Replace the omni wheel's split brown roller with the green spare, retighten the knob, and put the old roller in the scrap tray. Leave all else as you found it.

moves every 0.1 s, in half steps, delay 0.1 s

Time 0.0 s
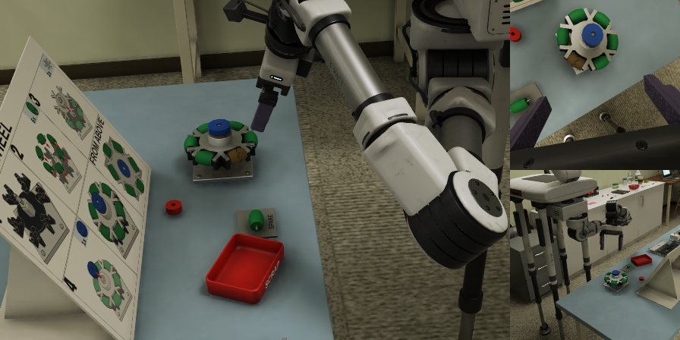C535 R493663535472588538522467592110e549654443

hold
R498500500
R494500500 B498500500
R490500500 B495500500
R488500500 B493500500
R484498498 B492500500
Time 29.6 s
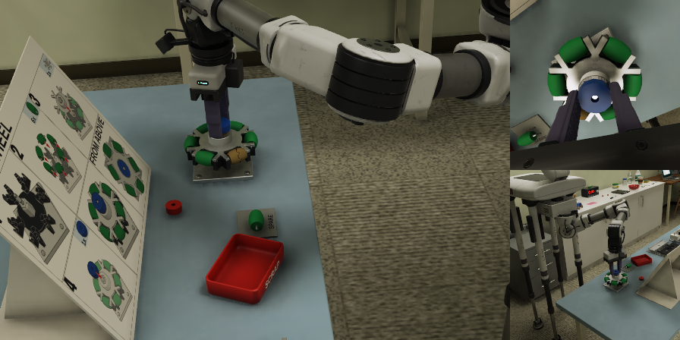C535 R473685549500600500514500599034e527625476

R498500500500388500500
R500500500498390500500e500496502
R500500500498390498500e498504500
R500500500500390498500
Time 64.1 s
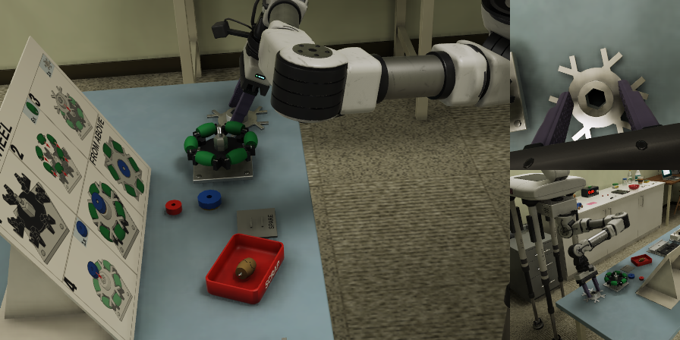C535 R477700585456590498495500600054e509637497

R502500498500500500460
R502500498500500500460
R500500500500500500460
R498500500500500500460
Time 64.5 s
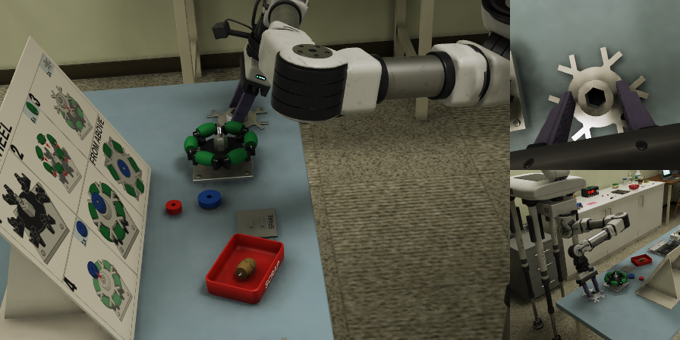C535 R478701585456590498495500600043e509637497

R500500500500500500465
R500500500
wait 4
R500490500
R500476500
R500452496
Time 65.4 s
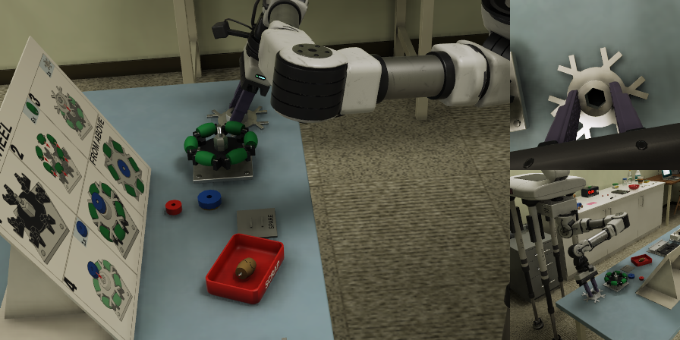C535 R478700585456590498495500600035e509636497

R498432492
R496418476
R492416456
R490424434
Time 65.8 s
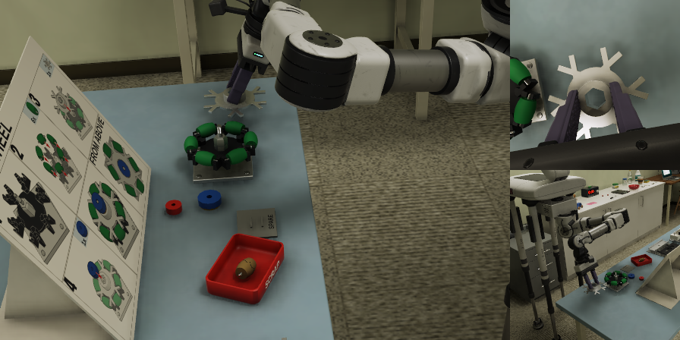C535 R477687583456590498495500600035e512630494

R488436416
R486458404
R484480402
R486510410
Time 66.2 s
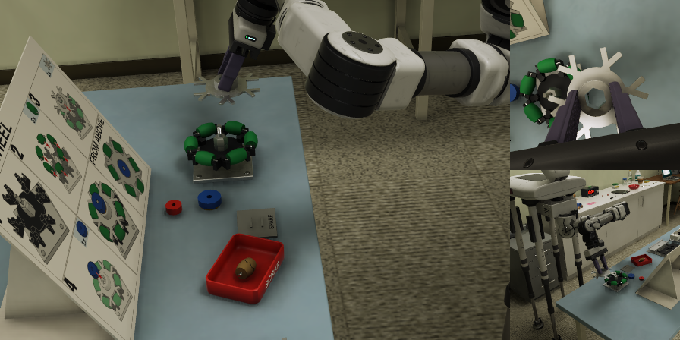C535 R475673566456590498496500600035e523626480

R488532424
R492546452
R496546476
R500534492
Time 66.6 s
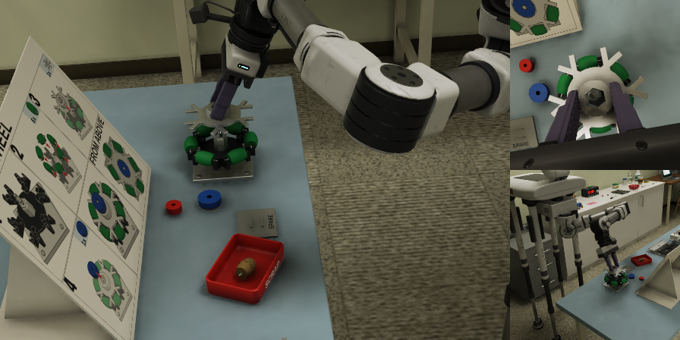C535 R472679550456590498495500600035e532632468

R500520496
R500508500
R500504500
hold
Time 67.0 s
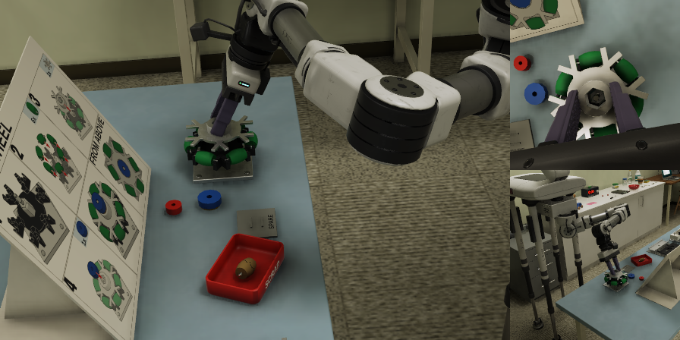C535 R472684549456590498495500600035e532634467

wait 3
R500500500
R500504500
R500510500
R500510500
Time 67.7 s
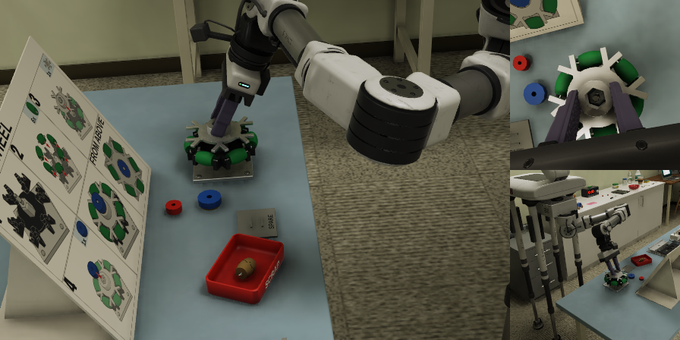C535 R472684549456590498495500600035e532634467

R500510500
R500510500
R500510500
R500510500
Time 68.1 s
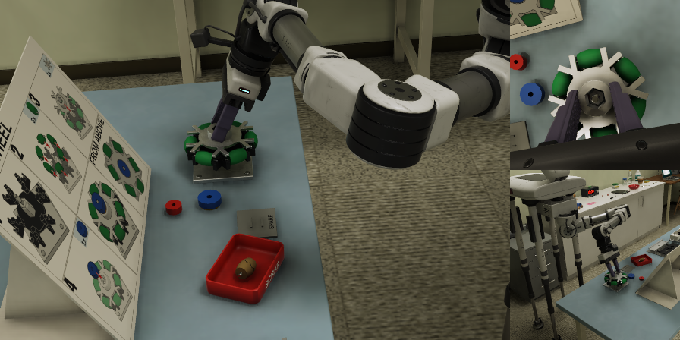C535 R472687549456590498495500600035e532635466

R500508500
R500506500
hold
hold
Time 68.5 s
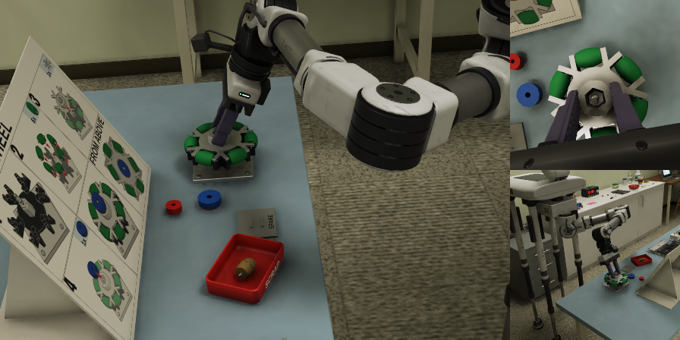C535 R472689549456590498495500600035e532636466

R500500500500502500515
hold
hold
hold
hold
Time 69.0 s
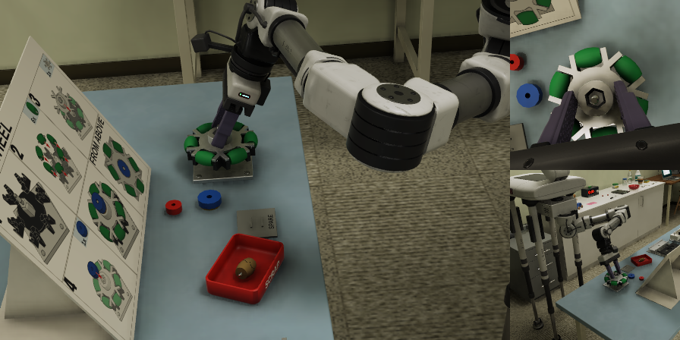C535 R472689549456590498496500600050e532636466

hold
R500486498500498498500
R500470494502494496500
R498452480508486490500
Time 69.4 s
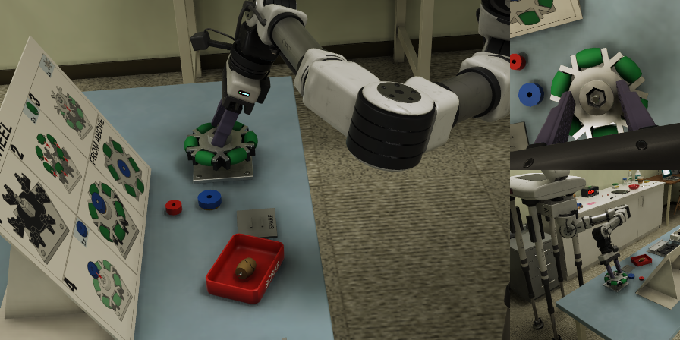C535 R472687549457590498495500600050e532636466

R496446460512474482503e516492490
R492458436516456470500e516498488
R490484420518442462500e514508486
R490518416516440460500
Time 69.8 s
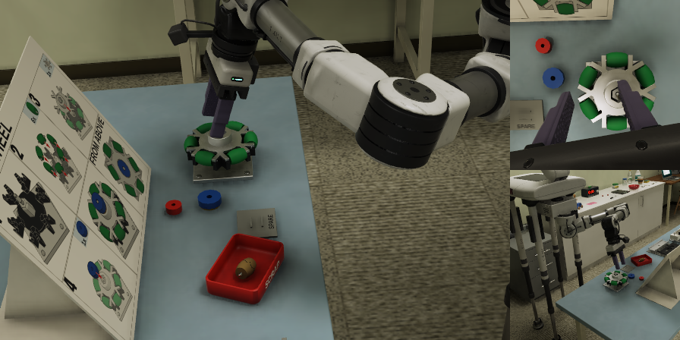C535 R471677539472596499470493595053e535634465

R492544420510444462500
R494562438506456470500
R494568458502468480500
R498554478500482490500
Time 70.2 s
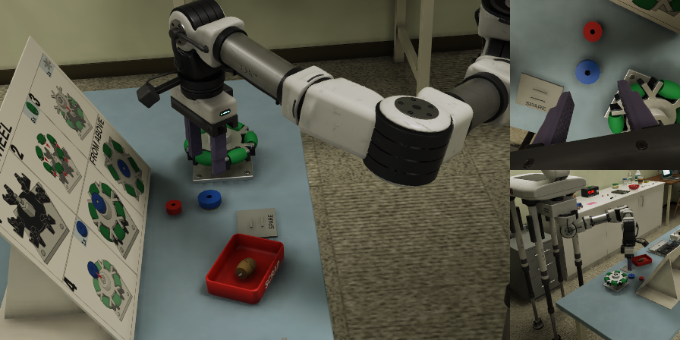C535 R469687524497600501437498577053e537639462

R500534492
R500516498
hold
hold
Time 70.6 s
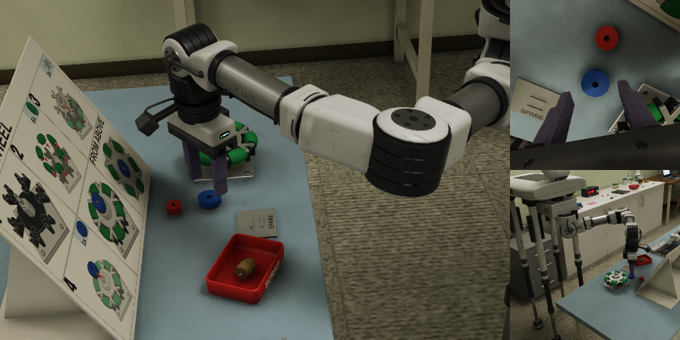C535 R469694522500600500433500574053e536642461

hold
R500504502
R500512502
R500524500
R500532500
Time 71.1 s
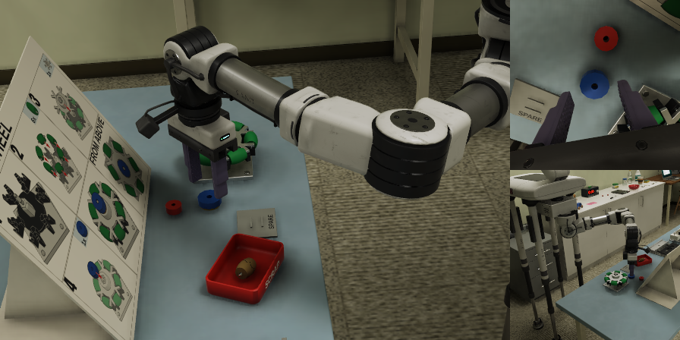C535 R469696522500600500433500574053e536643461

R500532500
R500524500
R500516500
R500510500
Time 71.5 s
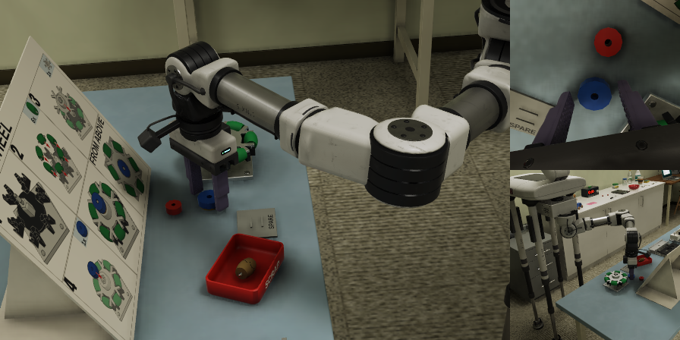C535 R469701522500600500433500574053e536646461

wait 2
R500500500500500500460
R500500500500500500460
R500500500500500500460
hold
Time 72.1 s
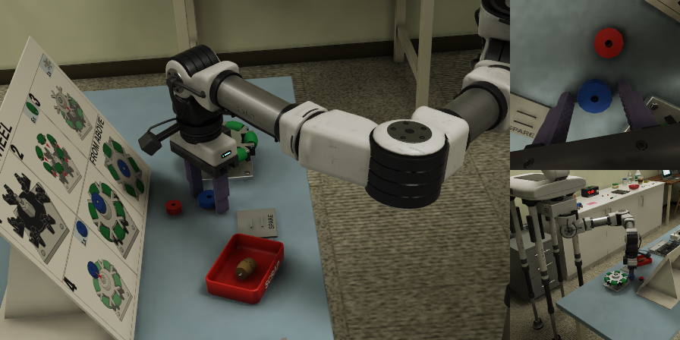C535 R469702522500600500433500574053e536646461

R500500500500500500460
hold
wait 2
R500488500
R500474500
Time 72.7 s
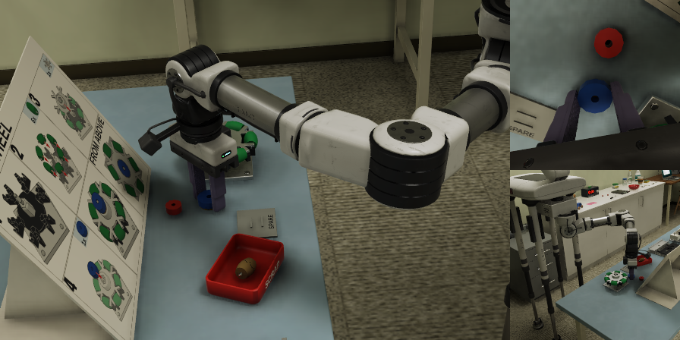C535 R469702522500600500433500574037e536646461

R500450502500498500500
R500430506500494500500
R504420524500484500500
R508422546500470500500
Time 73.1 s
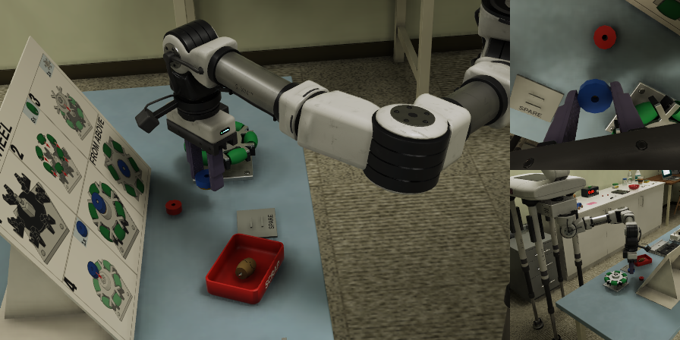C535 R469693523500600500431500573037e536641462

R510436572500454498500e470458536
R512454590500442498500e462460546
R514482592498440500500e462470546
R514504582498446500500
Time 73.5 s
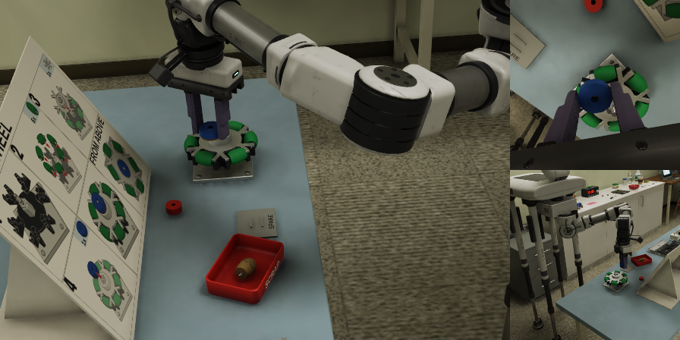C535 R471678539500600500410500543037e531632469

R508516556500462500500
R504516530502480500500
R502510510502492500500
hold
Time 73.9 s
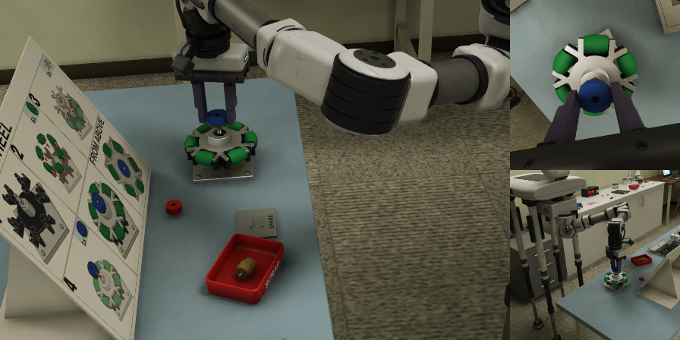C535 R473681549500600500402500521037e525629475

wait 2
R500500500
R500502500
R500506500
R500508500
R500508500
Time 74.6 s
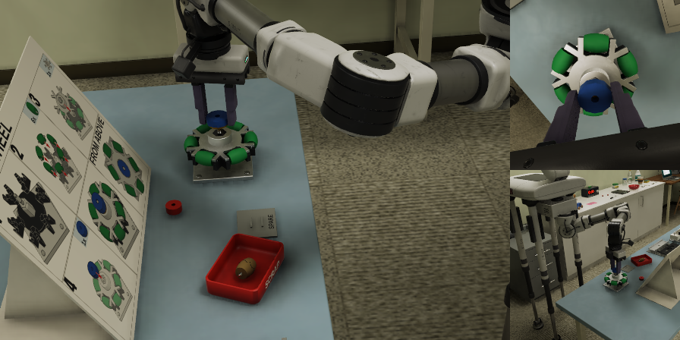C535 R473682549500600500402500520037e525630475

R500510500
R500512500
R500510500
hold
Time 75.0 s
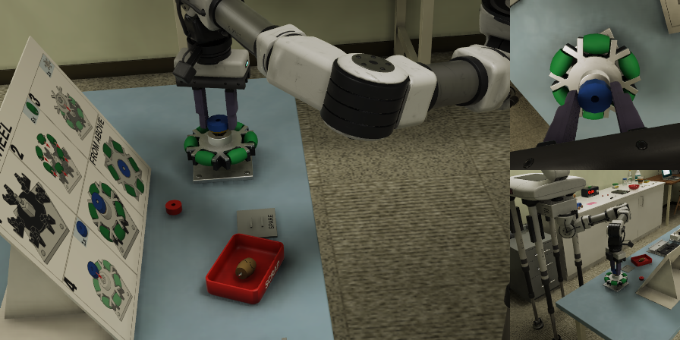C535 R473684549500600500402500521037e525631475

hold
hold
R498500500500544500500
R498500500500590500500
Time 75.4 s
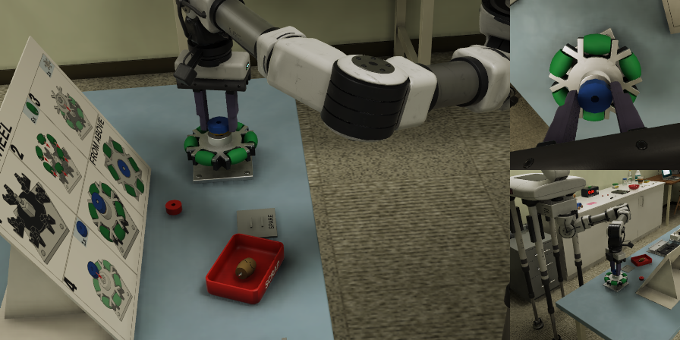C535 R473685549500600500402500521037e525631475

R498500500500610500500
R498500500500610500500
R498500500502610500500
R498500500502610500500e492530500
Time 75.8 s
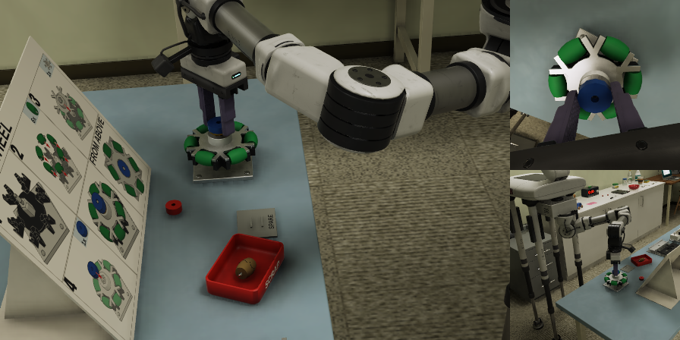C535 R473685549500600500439500579037e524635475

R498500500500612500500
R498500500502612500500
R498500500502610500500
R498500500502610500500e502492500
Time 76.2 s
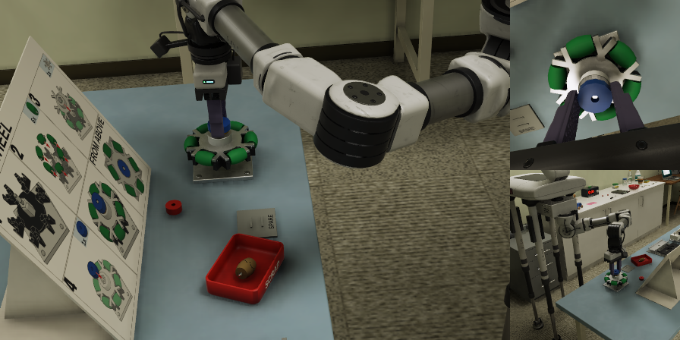C535 R473685549500600500516500599037e523640475

R498500500502610500500
R498500500502610500500
R498500500502612500500
R498500500502612498500e502490500
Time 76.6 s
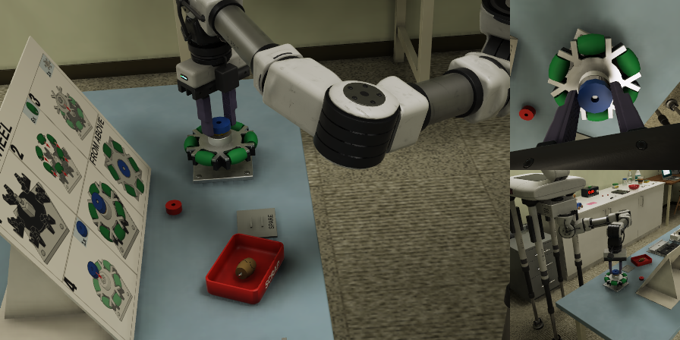C535 R473685549500600499582500558037e523641475

R498500500502610498500
R498500500502610500500
R498500500500612500500
R498500500500612500500e500492502
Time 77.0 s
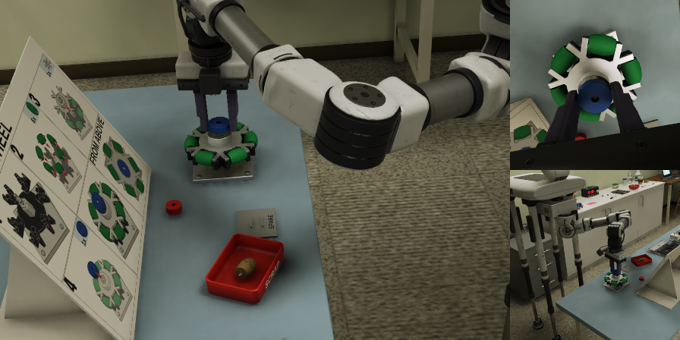C535 R473685549500600500598500481037e523641475

R498500500500610498500e504480500
R498500500500610500500
R498500500500610500500
R498500500500612500500
